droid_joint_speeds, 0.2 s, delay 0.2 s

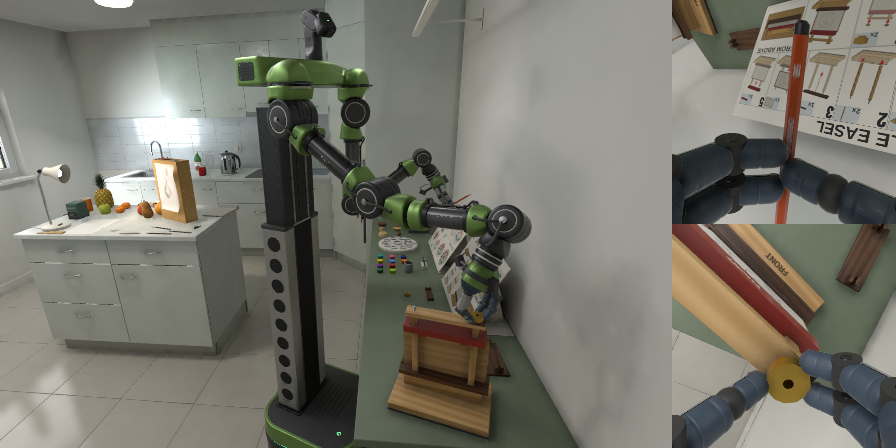R joints 13 52 43 -27 -112 -77, 683 -373 1128, -2 23 -97, 59 79 17, 20, tips 0 -18 144, 12 18 146, -12 19 146. L joints 25 -8 137 0 -95 -99, 468 300 1193, 58 -43 -69, 10 88 -47, 0, tips 0 7 128, 12 -7 130, -12 -7 130. Torso joints 829. Base. Camera 773 -1192 1618, -47 83 -32, 88 48 -3

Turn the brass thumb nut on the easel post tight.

[0.01, -0.50, 0.94, 0.22, 0.90, -1.75, 0.81, 0.000, 0.000, 0.000, 0.000, 0.000, 0.000, 0.000, 0.000, 0.000, 0.00, 0.00, 0.00, 0.00, 0.00, 0.00, 1.00, 0.000, 0.000, 0.000, 0.000, 0.000, 0.000, 0.000, 0.000, 0.000, 0.000, 0.000, 0.000, 0.00]
